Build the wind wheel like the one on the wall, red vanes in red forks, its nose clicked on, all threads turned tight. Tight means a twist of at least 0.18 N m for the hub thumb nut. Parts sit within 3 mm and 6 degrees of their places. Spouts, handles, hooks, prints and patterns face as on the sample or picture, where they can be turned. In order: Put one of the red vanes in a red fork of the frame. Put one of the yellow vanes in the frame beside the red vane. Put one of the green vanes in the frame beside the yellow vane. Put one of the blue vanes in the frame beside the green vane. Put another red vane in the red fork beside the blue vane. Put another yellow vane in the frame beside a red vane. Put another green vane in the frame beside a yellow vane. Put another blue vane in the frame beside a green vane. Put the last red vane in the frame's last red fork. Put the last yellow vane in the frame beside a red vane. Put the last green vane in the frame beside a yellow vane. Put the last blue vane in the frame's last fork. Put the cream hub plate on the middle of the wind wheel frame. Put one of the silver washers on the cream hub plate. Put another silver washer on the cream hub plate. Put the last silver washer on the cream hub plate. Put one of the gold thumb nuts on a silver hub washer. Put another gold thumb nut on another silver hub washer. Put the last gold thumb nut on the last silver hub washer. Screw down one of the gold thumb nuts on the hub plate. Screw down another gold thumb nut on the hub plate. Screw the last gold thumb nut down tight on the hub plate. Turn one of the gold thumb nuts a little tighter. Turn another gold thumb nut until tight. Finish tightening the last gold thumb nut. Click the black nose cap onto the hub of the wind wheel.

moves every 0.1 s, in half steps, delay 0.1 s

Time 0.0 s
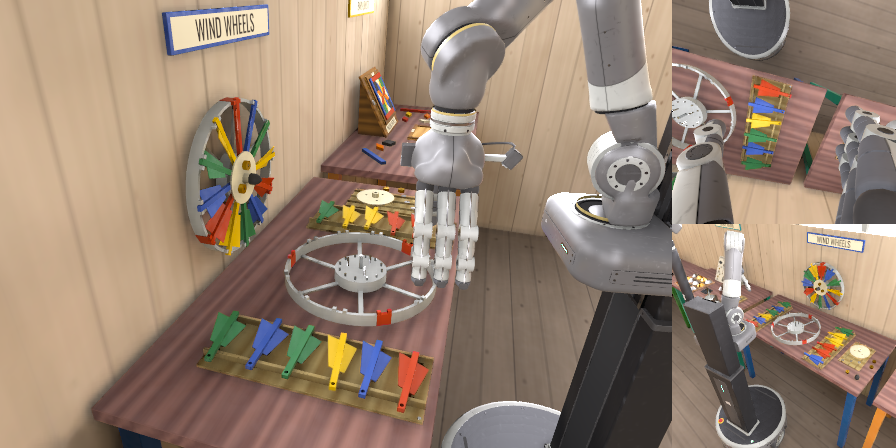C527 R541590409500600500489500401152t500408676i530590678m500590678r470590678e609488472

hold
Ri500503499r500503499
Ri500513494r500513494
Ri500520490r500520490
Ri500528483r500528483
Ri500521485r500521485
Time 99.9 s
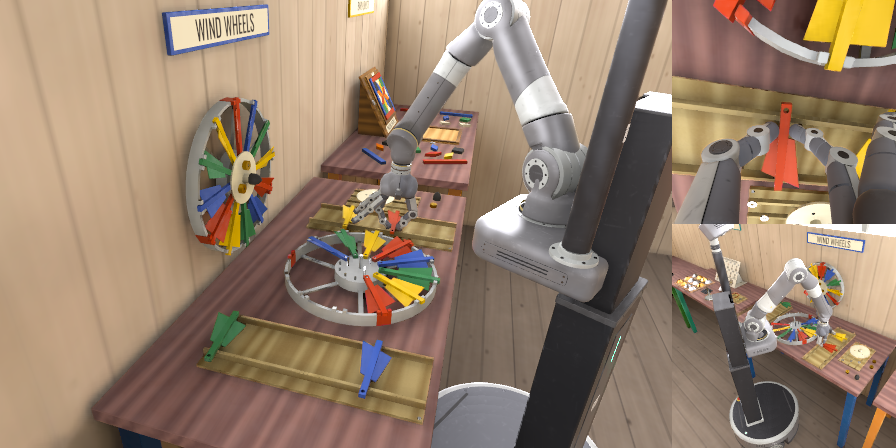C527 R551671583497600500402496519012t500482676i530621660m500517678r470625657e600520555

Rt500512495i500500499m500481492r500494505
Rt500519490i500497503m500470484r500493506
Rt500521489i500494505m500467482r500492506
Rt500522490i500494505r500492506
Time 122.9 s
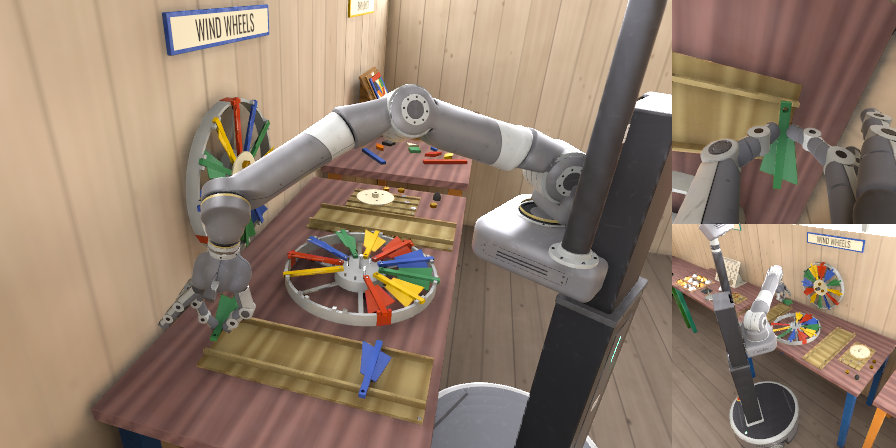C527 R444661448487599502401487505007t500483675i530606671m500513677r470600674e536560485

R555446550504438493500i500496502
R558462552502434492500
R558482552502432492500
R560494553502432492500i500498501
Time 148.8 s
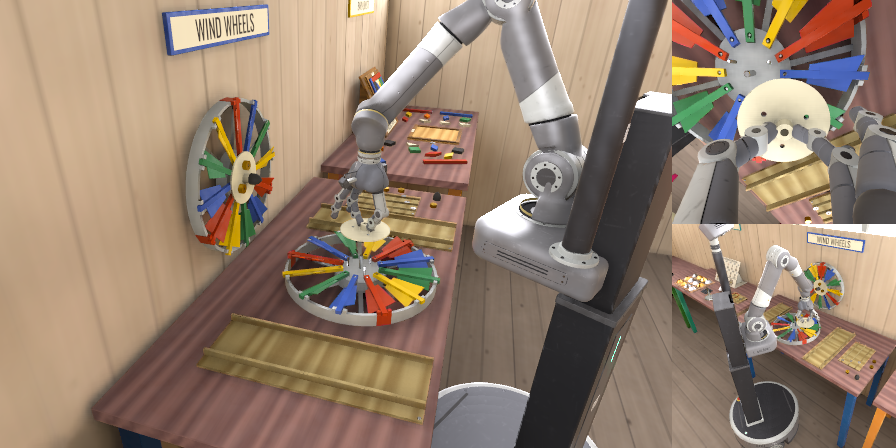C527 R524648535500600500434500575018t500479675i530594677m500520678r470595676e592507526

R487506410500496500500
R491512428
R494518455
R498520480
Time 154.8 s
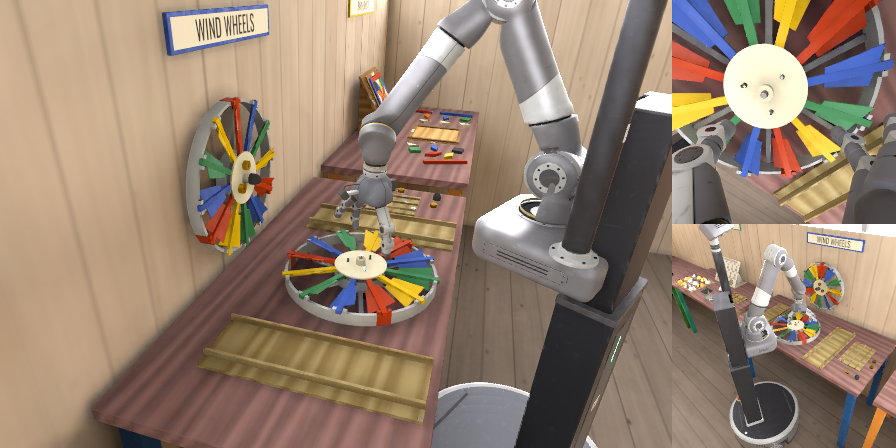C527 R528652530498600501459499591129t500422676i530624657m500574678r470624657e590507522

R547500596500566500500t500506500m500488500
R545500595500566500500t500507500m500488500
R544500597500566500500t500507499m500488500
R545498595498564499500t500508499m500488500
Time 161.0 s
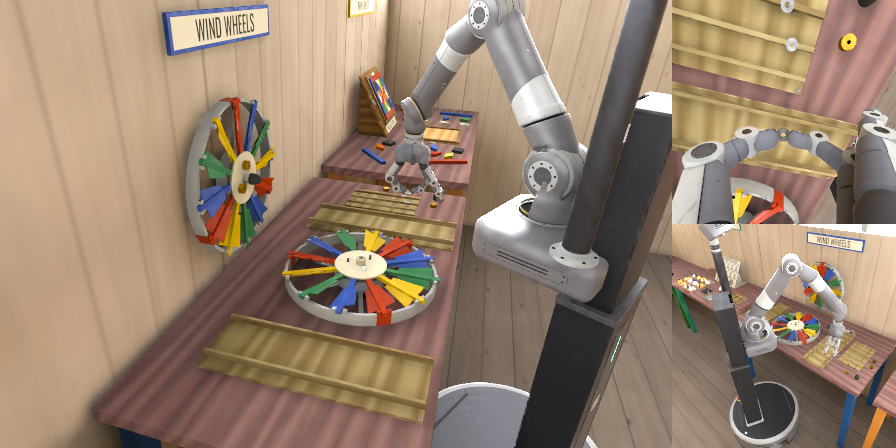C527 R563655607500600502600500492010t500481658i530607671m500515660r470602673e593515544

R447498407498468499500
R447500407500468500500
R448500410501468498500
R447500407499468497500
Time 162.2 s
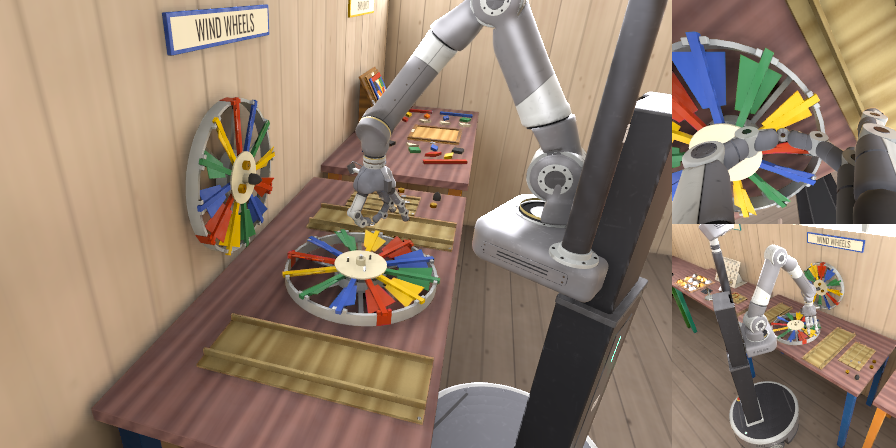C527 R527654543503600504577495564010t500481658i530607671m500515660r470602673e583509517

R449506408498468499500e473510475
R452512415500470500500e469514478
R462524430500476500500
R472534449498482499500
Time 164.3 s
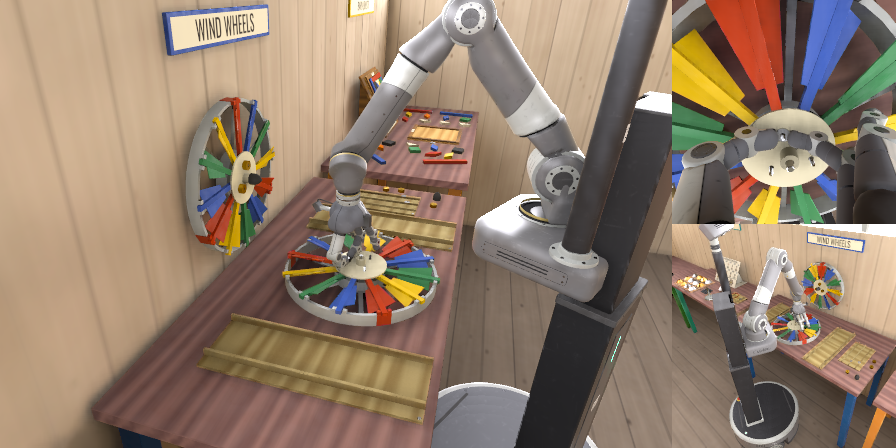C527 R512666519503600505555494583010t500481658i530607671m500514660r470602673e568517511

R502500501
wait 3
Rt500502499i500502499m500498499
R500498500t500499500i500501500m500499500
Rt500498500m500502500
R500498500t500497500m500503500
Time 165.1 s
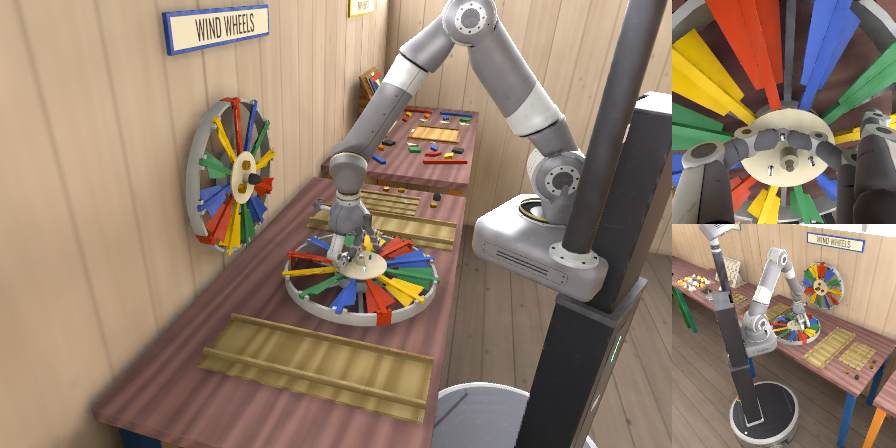C527 R512666519503600505555494583011t500480658i530608670m500514660r470602673e568517511

R500498500t500496500i500501499m500506500r500501499
Ri500509494m500506500r500511493
Ri500511492r500516489
Ri500510493r500516489
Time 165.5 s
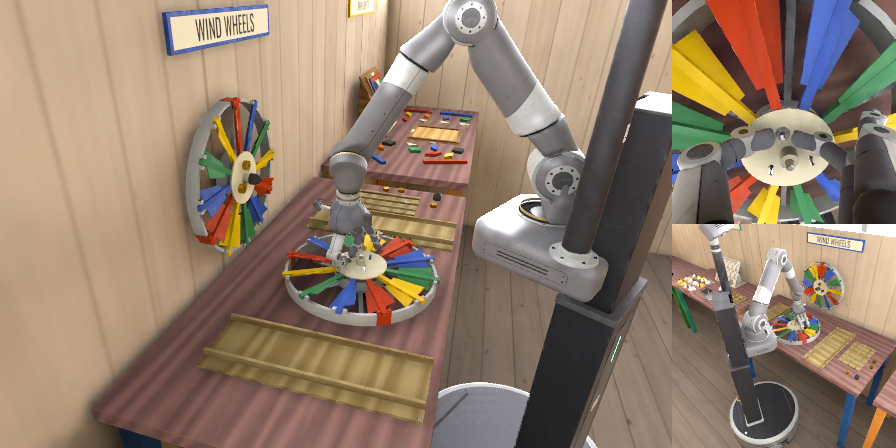C527 R512666519503600505555494583020t500477658i530609670m500520660r470608669e568517511

R500498500i500512490r500512491
R500486500i500509492r500508494
R501472503
R505458507i500504496r500502498
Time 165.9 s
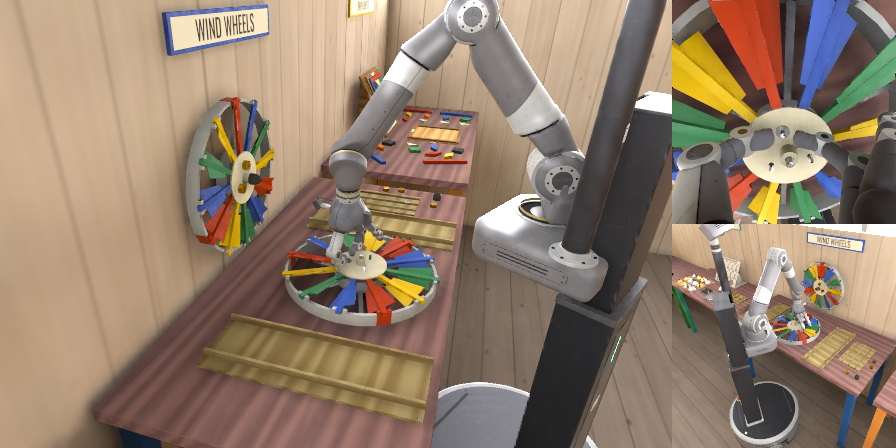C527 R512664519503600505555494583022t500476658i530622660m500521660r470624658e569516511

R509450517
R518454538r500502498
R529464563498500499500r500503497
R537480581
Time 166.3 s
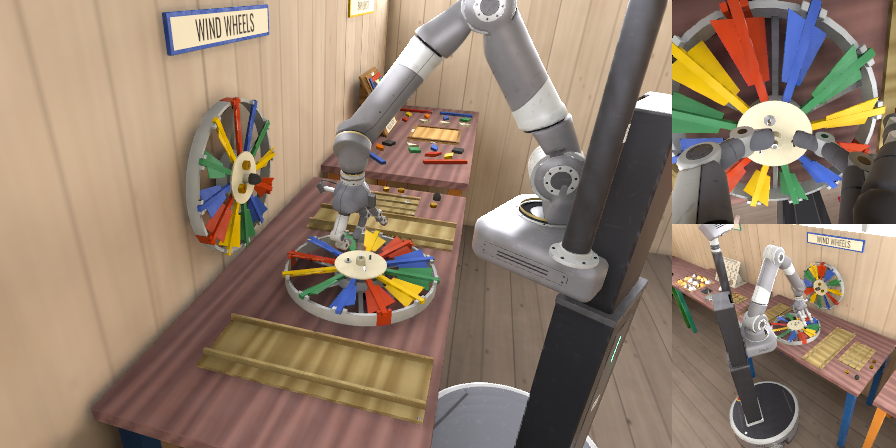C527 R515654525503600505555494583022t500476658i530624657m500521660r470622659e577511512

R542494588498502499500
R544500592
R545500595499502502500
R544500592e525498542
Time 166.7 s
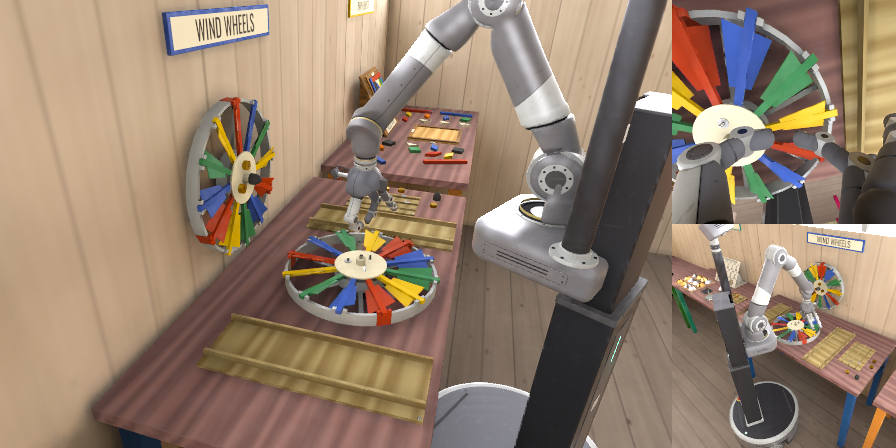C527 R525652545503600504556495583022t500476658i530624657m500521660r470622659e584509519

R544500592500502500500
R543500594500502500500
R544500592
R544500592500502500500
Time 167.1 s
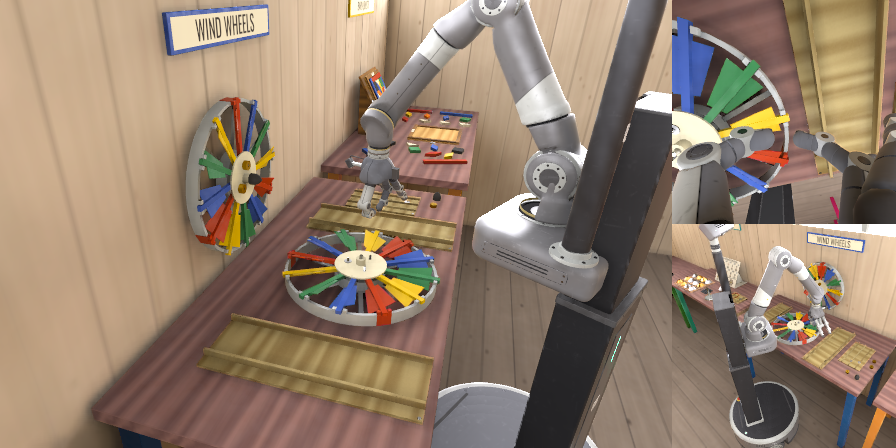C527 R535652566502600503557496582022t500476658i530624657m500521660r470622659e589509528

R543500594499502502500
R543500594
R544498592500502500500
R544498592500502500500
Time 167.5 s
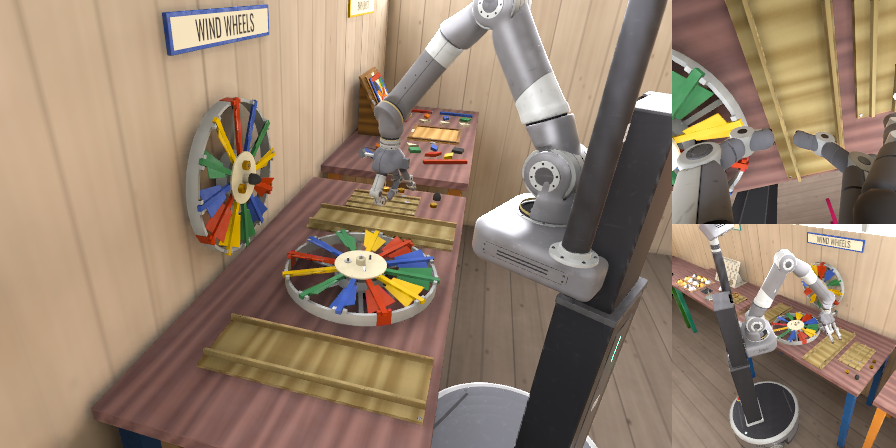C527 R545652586501600502558498582022t500476658i530624657m500521660r470622659e592511536

R543500594500502500500
R544502592
R542500591499502502500e522522550
R542500591e524526551
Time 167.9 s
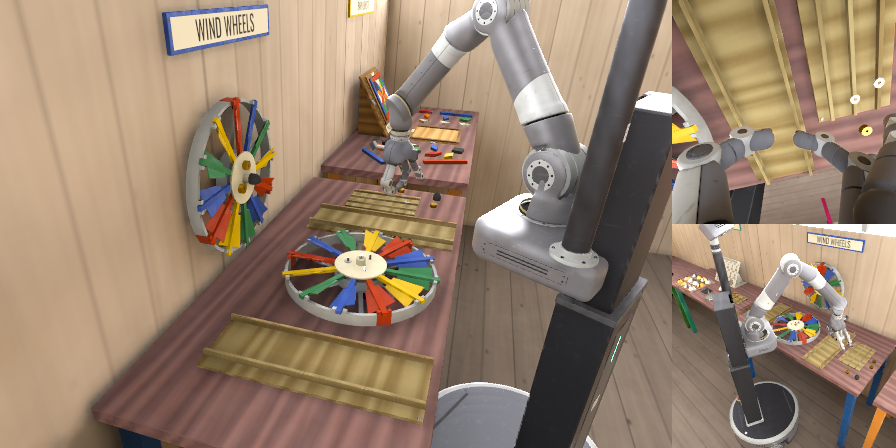C527 R555652607501600501559498581022t500476658i530624657m500521660r470622659e596515546

R544504592500502500500
R541520586500502500500
R536536578
R532552569
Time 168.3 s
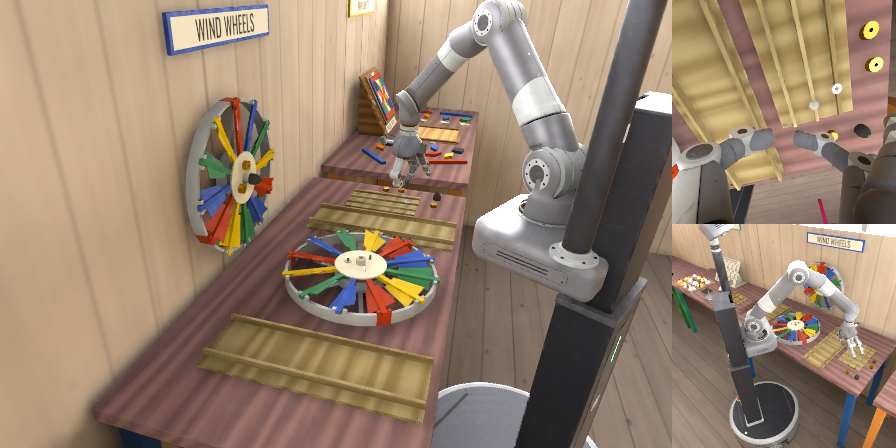C527 R564655627501600500560500580022t500476658i530624657m500521660r470622659e600522558

R528562560502502501500
R521560544
R512550528
R505536512
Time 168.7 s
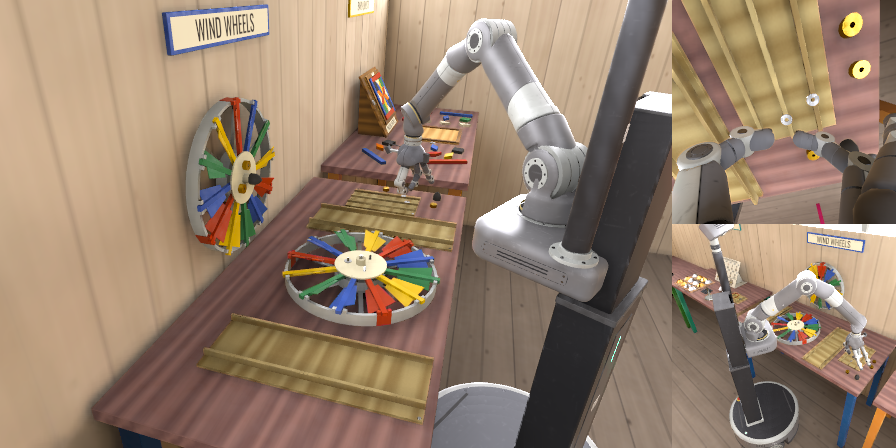C527 R570668638500600500560500580022t500476658i530624657m500521660r470622659e600534569

R501524503502500501500
R501512498
hold
R500498500500500500500
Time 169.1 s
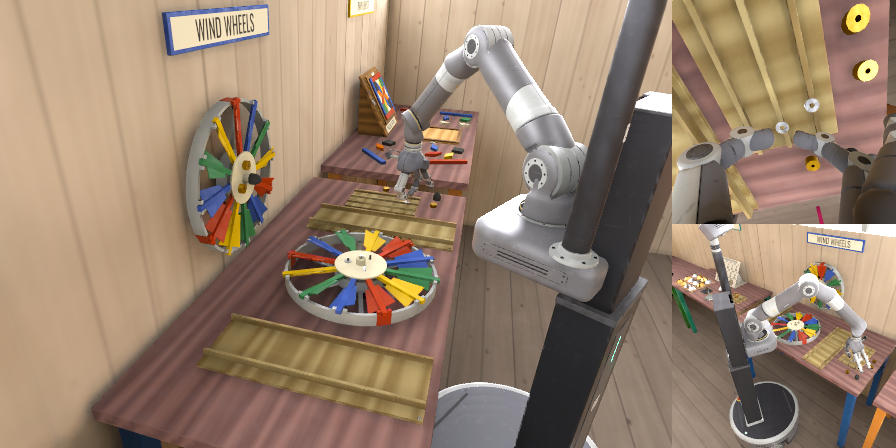C527 R570673639500600500560500580022t500476658i530624657m500521660r470622659e600537572

hold
R500500500
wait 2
R498506499
R498512499
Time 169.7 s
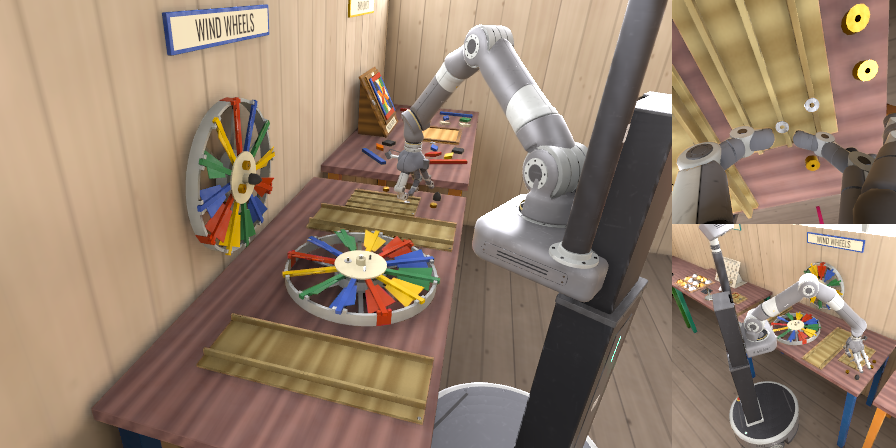C527 R570673639500600500560500580022t500476658i530624657m500521660r470622659e600537572

R498516499
R500518500
R501518498
R501514498
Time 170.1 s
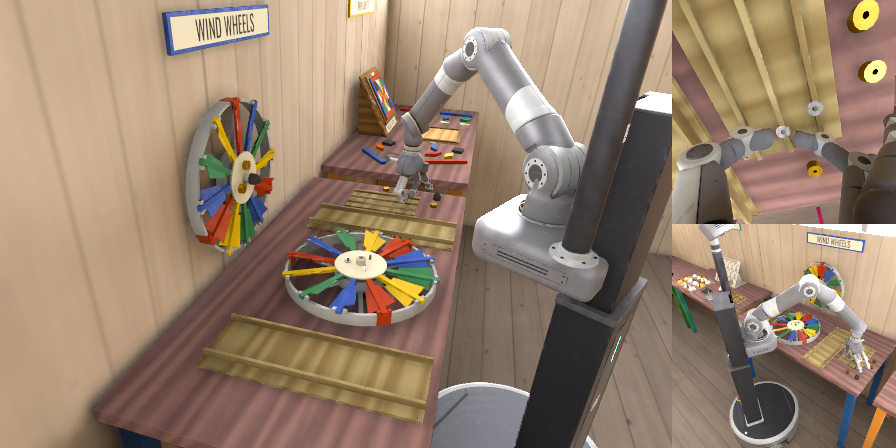C527 R570676639500600500560500580022t500476658i530624657m500521660r470622659e599539573

R500506500
hold
Rt500504500m500495500r500503497
Rt500505500
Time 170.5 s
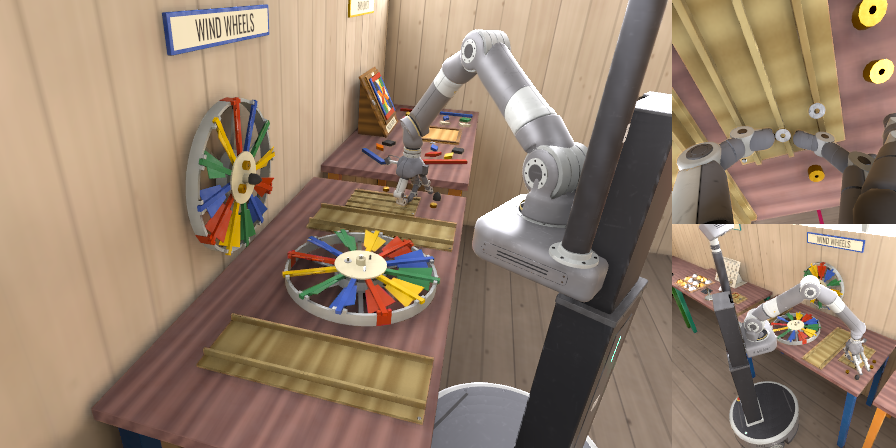C527 R570678639500600500560500580022t500476658i530624657m500521660r470622659e599540574

Rm500495500
Rt500504500m500495500r500503497
Rt500503500m500495500
Rt500499500m500498500
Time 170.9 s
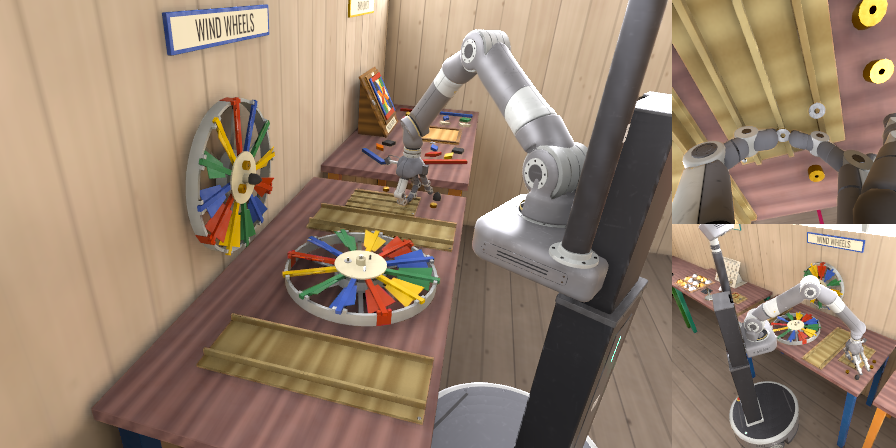C527 R570678639500600500560500580011t500481658i530624657m500515661r470621660e599540574

Rt500500499i500499502m500497498r500503497
Rt500501498i500495504m500496497r500499501
Ri500493506r500496504
Rt500503499i500492506m500496498r500494505
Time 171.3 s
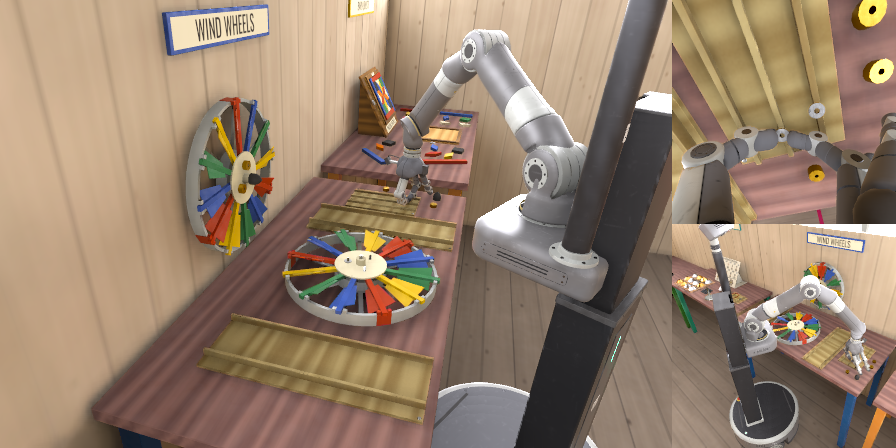C527 R570678639500600500560500580009t500481657i530621659m500513660r470619662e599540574

Ri500492506r500494505
Ri500492506r500494504
Ri500492505r500496502
R500498500i500492505r500497502
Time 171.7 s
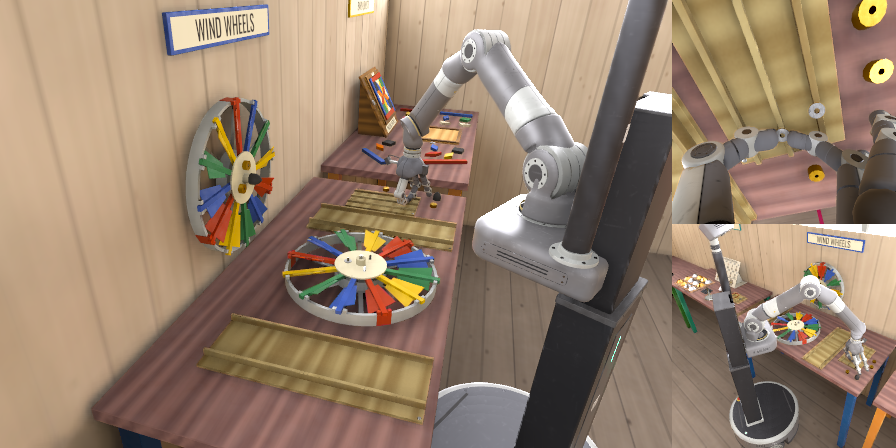C527 R570678639500600500560500580009t500481657i530612667m500514660r470612668e599540574

R500486500i500492505r500494504
R498470496
R494452483500496500500i500494504r500496502
R490440469500490500500e512452468
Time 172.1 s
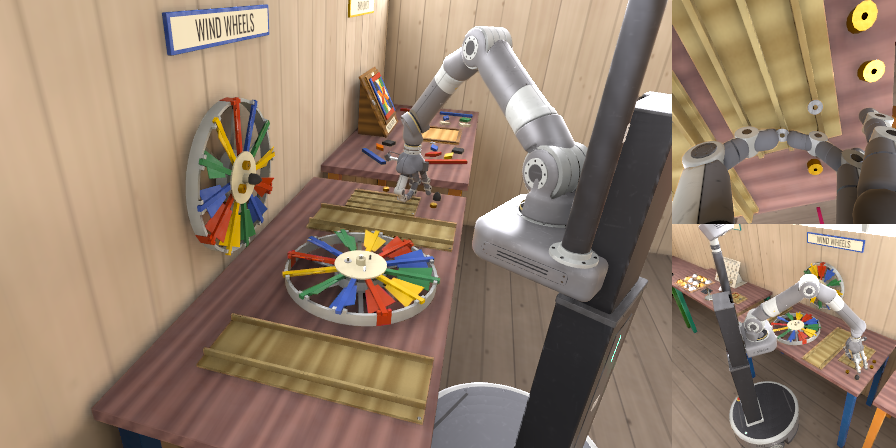C527 R570673638500600500560500580009t500481658i530604672m500514660r470606671e599538572

R482430451500484500500r500498501e514442455
R477430436500480500500r500496502
R472440424500478500500
R470456416500476500500
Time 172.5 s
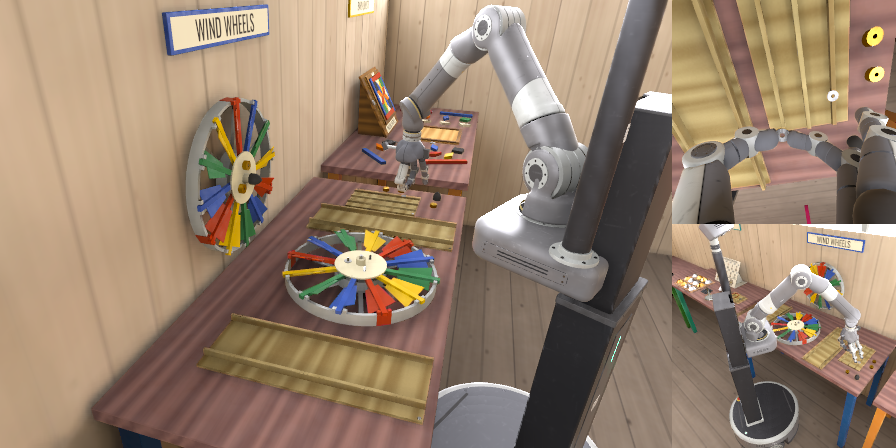C527 R565658626499600501549499587009t500481658i530600674m500514660r470603673e602526562

R468476408500472500500
R466490402500470500500
R463498400500470500500
R464500398500470500500
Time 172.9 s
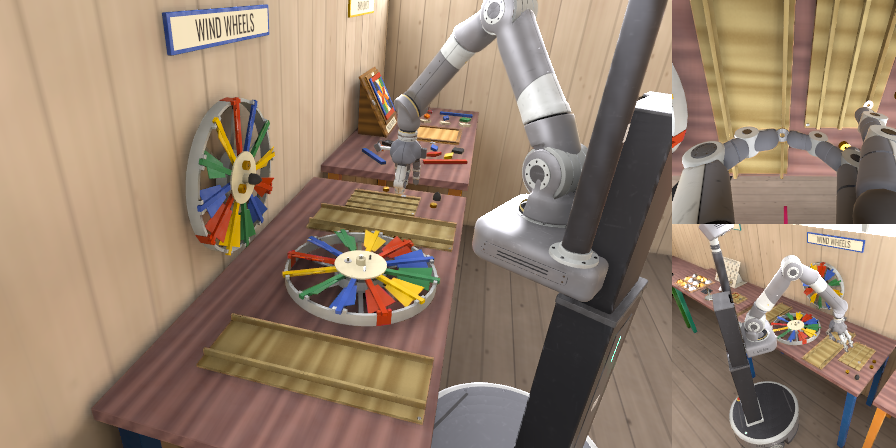C527 R558654606499600502529498596009t500481658i530600674m500514660r470601673e602516550

R464500398500470500500
R465500399500470500500
R464500398500470500500
R464500398500470500500
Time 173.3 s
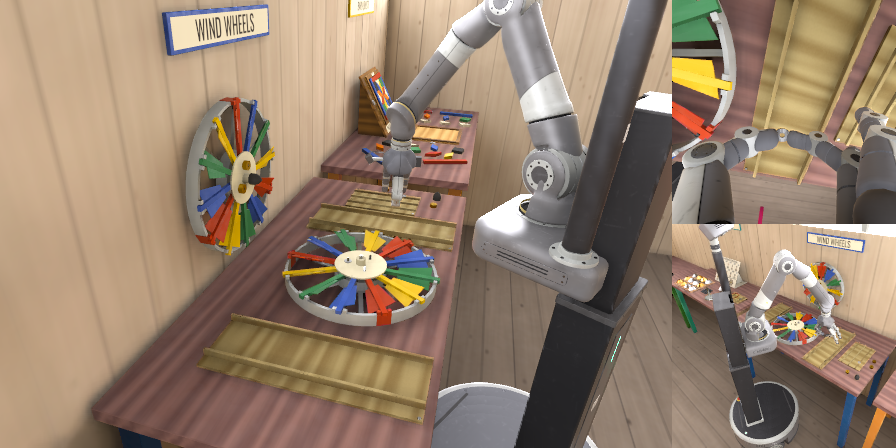C527 R549654583498600503506497600009t500481658i530600674m500514660r470601673e600510540

R464500398500470500500e494488467
R465500399501470498500e493490468
R464500401500470500500
R464500398500470500500
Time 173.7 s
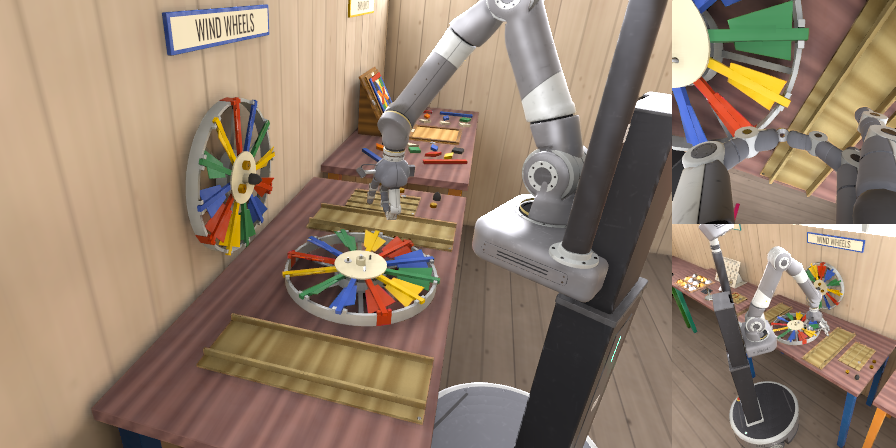C527 R541654560498600504482496598009t500481658i530600674m500514660r470601673e598507531

R464500398502468501500
R465502399502470501500
R466506402501470498500
R466510407501472498500
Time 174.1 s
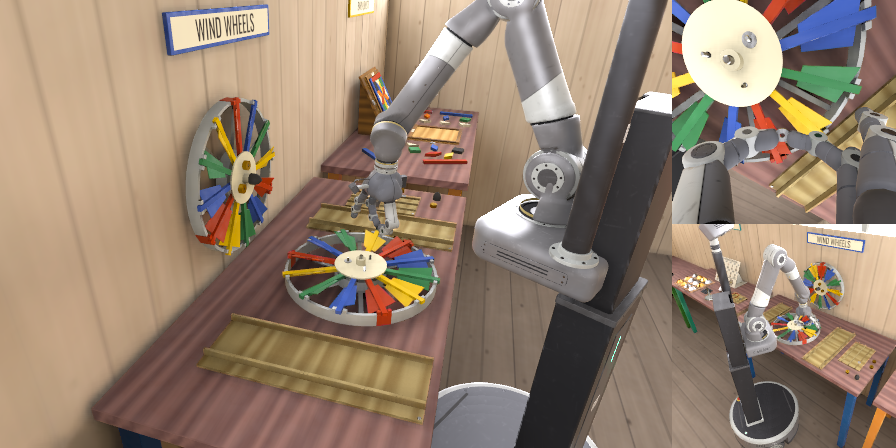C527 R533654538497600505460494591009t500481658i530600674m500514660r470601673e594506523

R470524423500478500500
R480536442500482500500
R490534469
R495526488499496502500
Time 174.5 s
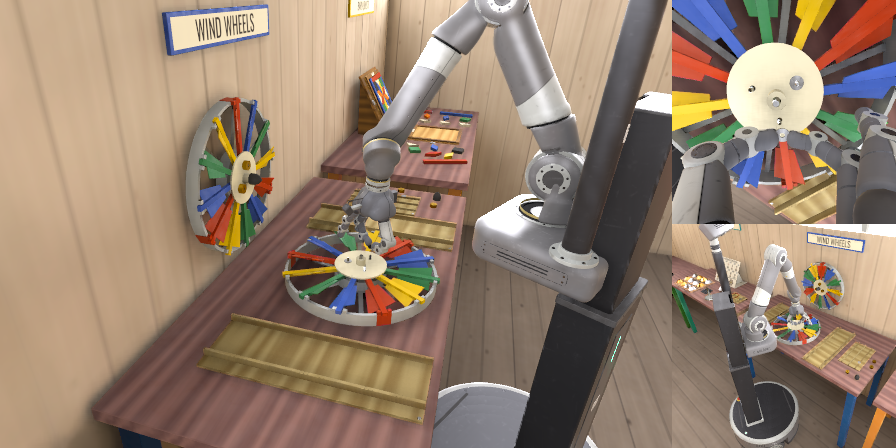C527 R527660522497600506445494583009t500481658i530600674m500514660r470601673e586508519

R499514497
hold
hold
hold
hold
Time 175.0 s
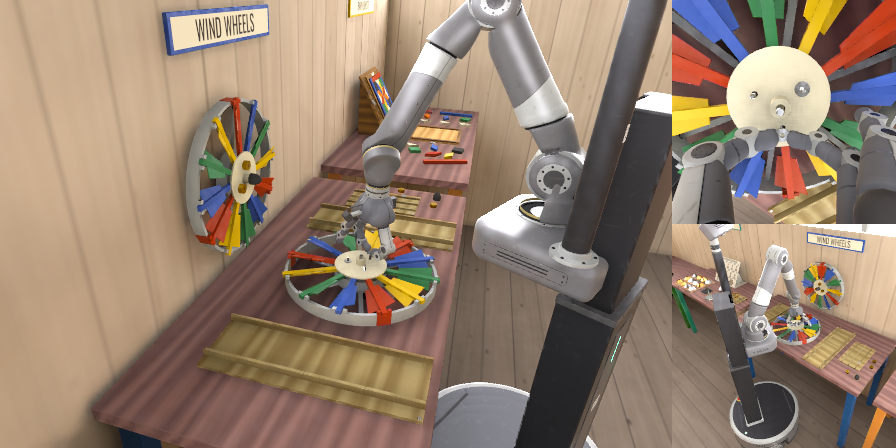C527 R527662522497600505444494583009t500481658i530600674m500514660r470601673e582510519

R500502500
R499504502
R499508502
R499510502
R500512500m500497499r500499501
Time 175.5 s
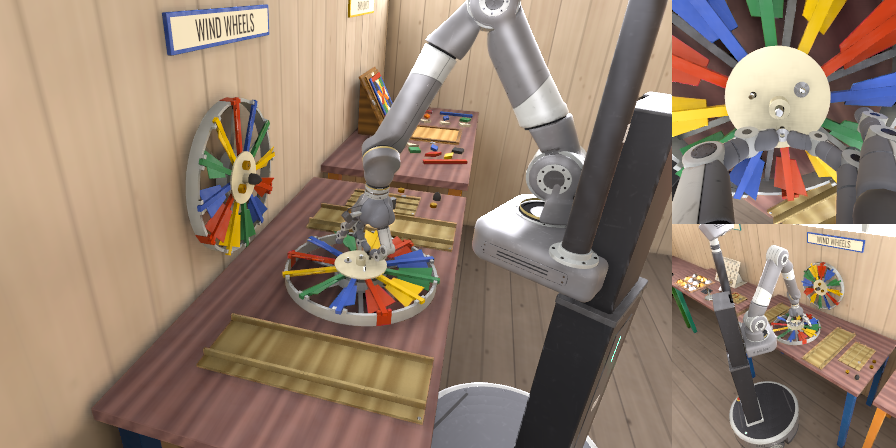C527 R527664522496600505444494583009t500481658i530600674m500514660r470601673e581511520

R500512500
R500510500
R500506500
R500504500
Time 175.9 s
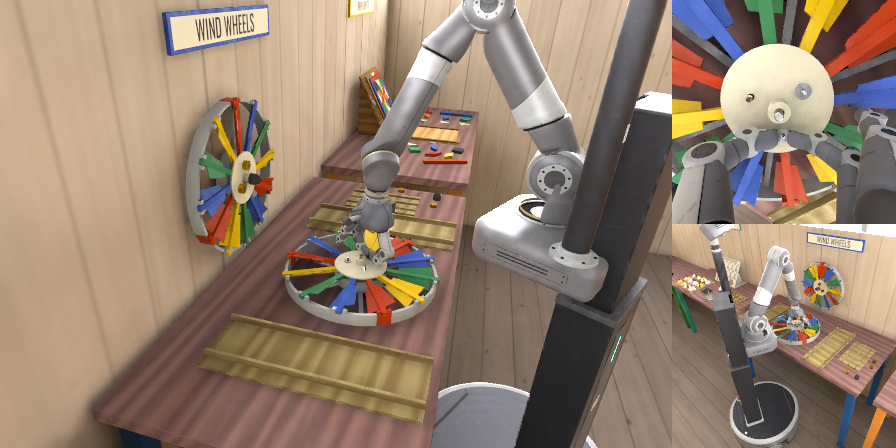C527 R527666522497600505445494583009t500481657i530600674m500514660r470601674e579512520

Rt500503498r500501499
R500500500
hold
Rt500502499m500497499r500499500
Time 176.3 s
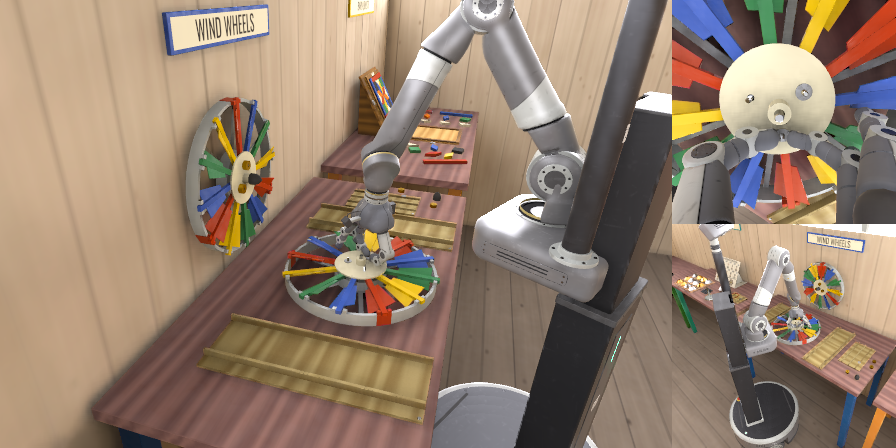C527 R527667522496600505445494583009t500481657i530600674m500514660r470601674e579512520

R500498500t500501500m500499500r500499500
Rt500499500m500501500
R500498500t500497500m500502500
R500498500t500496500m500504500r500501500
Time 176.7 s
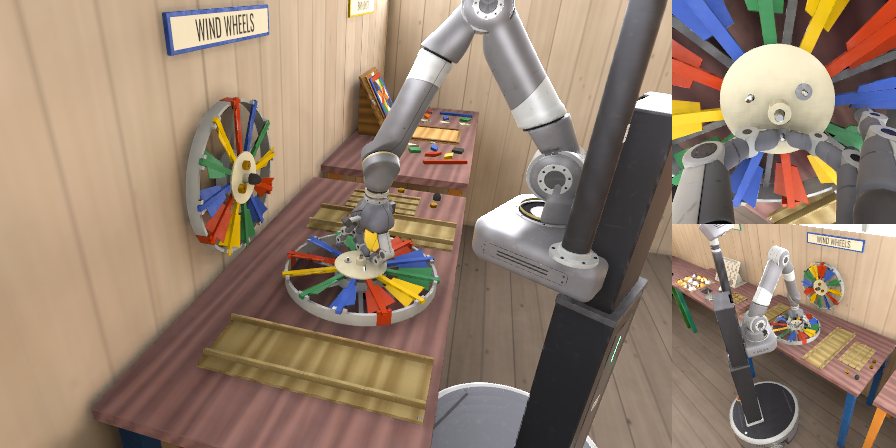C527 R527666522496600505445494583009t500481658i530600674m500514660r470600674e579512520

R500498500t500494500i500503498m500507500r500504499
Rt500497500i500513492r500512493
Ri500516490r500516489
Ri500516489r500514490
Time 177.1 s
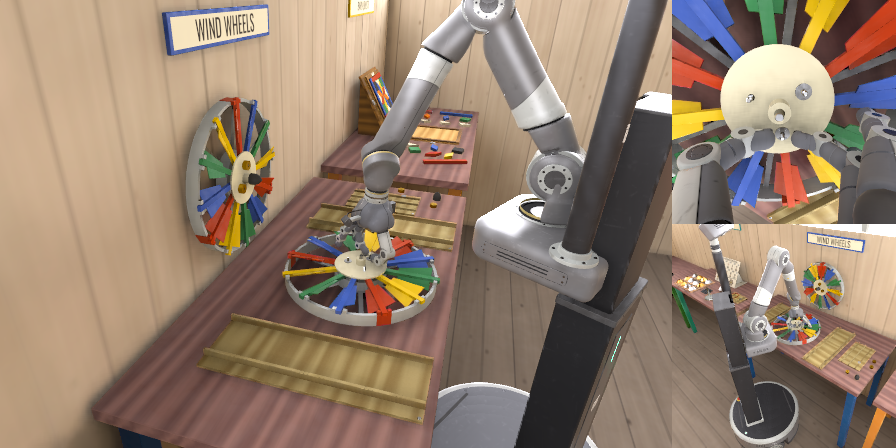C527 R527666522496600505445494583021t500476657i530608670m500521660r470608670e579512520

R500498500i500512491r500513491
R500486500i500508493r500508493
R501472503i500505495r500506495
R504458509500502500500
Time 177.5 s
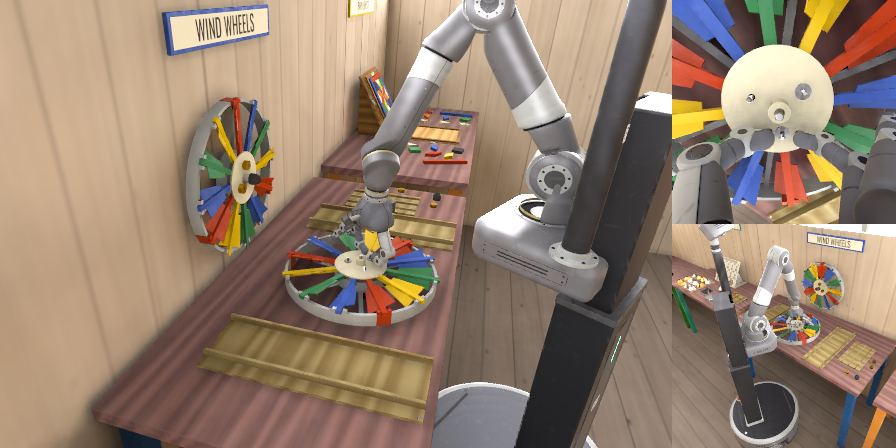C527 R527665522496600505445494583022t500476657i530622660m500521660r470621660e580511520

R508450518498504499500i500502498
R513454542498510499500
R520464569498514499500
R526480587498518499500
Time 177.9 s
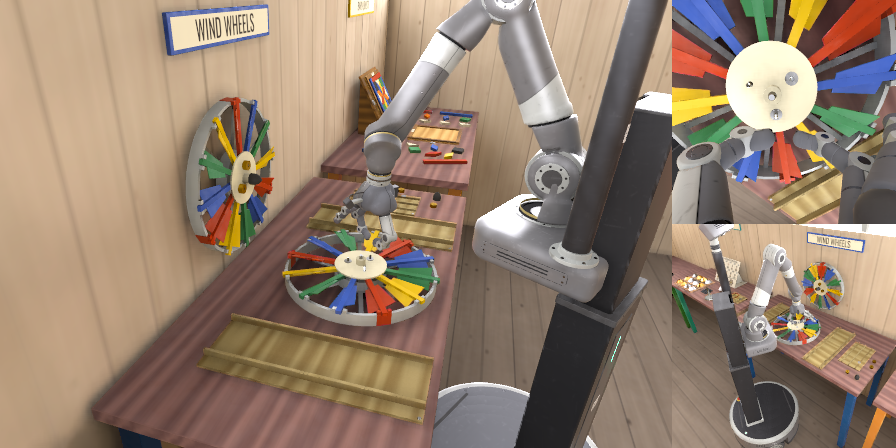C527 R528655527497600505448494585022t500476657i530624657m500521660r470625657e590506519

R530494596498520499500
R531500599498522499500e519504539
R532500601500522500500e518506540
R532500601500522500500
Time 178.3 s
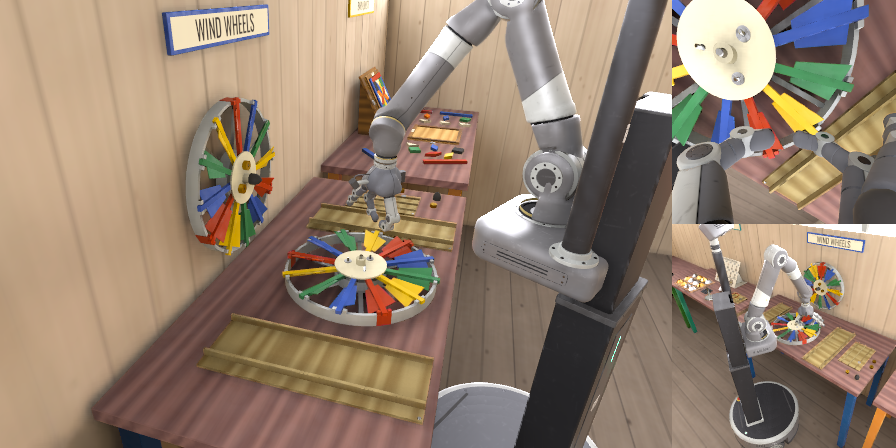C527 R535652547498600504461496592022t500476657i530624657m500521660r470625657e596506526

R531500599500522500500
R530500600500522500500
R531500599498520499500
R533500600498520499500
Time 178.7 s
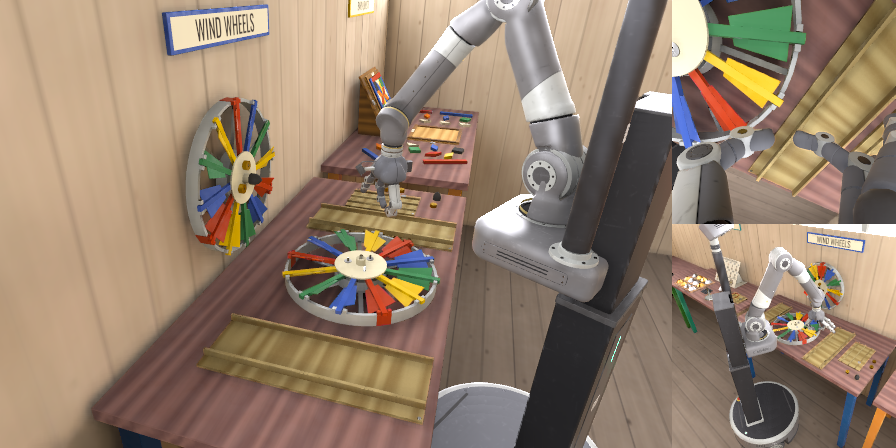C527 R543652572498600503480497598022t500476657i530624657m500521660r470625657e599509537

R532500601500522500500
R530500600500522500500
R530500600500522500500
R531500599500522500500
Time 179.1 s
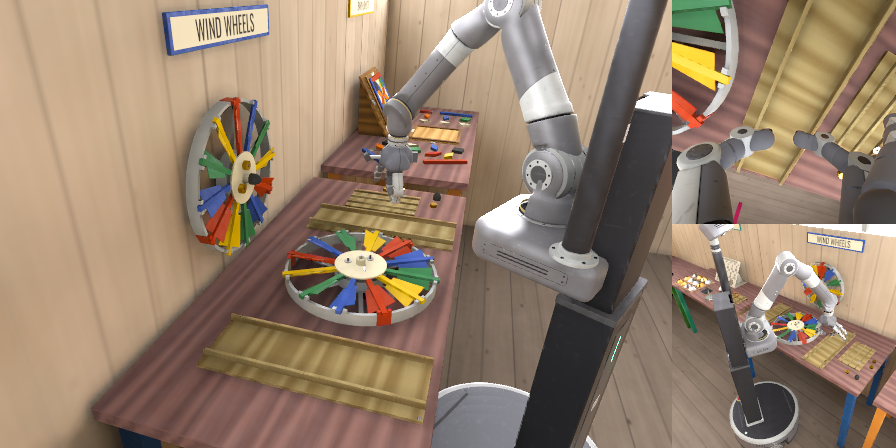C527 R549652592499600502494498600022t500476657i530624657m500521660r470625657e601512544

R531500599500520500500
R530500600500520500500
R532500601500522500500
R531502599500522500500e509536549
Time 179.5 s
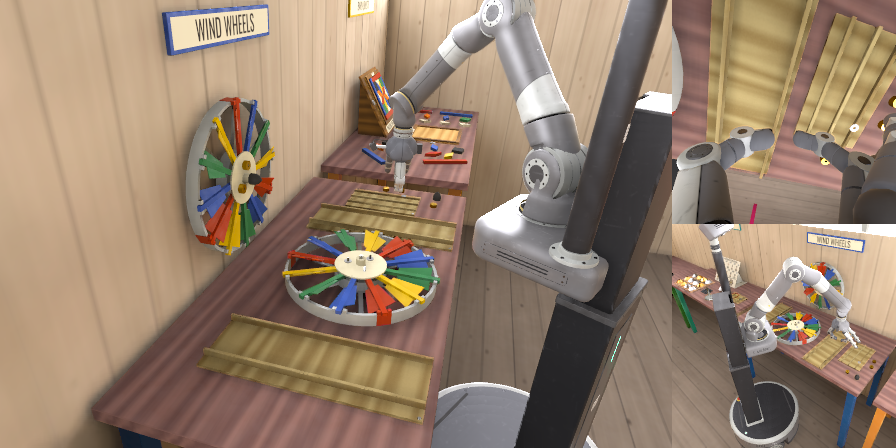C527 R557652614499600501511499599022t500476657i530624657m500521660r470625657e602518554

R532504597501522498500e508540551
R528518592501520498500
R525534586500518500500
R523552576500516500500
